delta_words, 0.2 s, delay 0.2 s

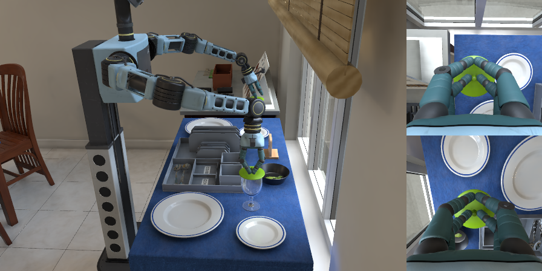R 147 655 1115, -2 97 -24, -99 0 10, 0, tips 19 -5 132, 19 9 132, -19 12 132, -19 -12 132. L 284 652 1934, 43 90 -4, -10 0 -100, 0, tips 19 6 131, 19 -8 131, -19 -12 132, -19 12 132. Base. Camera 1591, -2 42 91, 100 4 0

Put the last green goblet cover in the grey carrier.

R up 36t500504498i500495497m500492497r500508497 L up 37t500498499i500504498m500507497r500492497
